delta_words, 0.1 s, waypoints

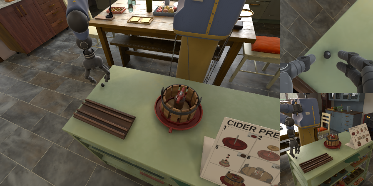R -312 593 627, -1 100 -1, 95 1 32, 52, tips 0 -38 177, 15 36 178, -15 37 178. Camera 652, -7 77 64, 100 9 0

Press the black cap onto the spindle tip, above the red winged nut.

R right 1 down 19 near 2 tipaway 0 close 8t500505500i500495500m500495500
